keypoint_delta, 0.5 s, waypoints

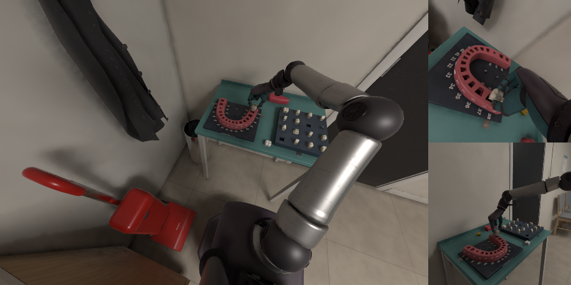R 216 524 589, 0 100 0, -89 0 46, 14, tips 15 27 124, 16 66 125, 7 45 63, -10 42 56, -22 42 51. Base. Camera 1416, 0 83 56, 100 0 0

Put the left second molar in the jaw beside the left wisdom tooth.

R500509500489500507513500495t501517495i502483495m500500500r500500500l500500500 B500500500
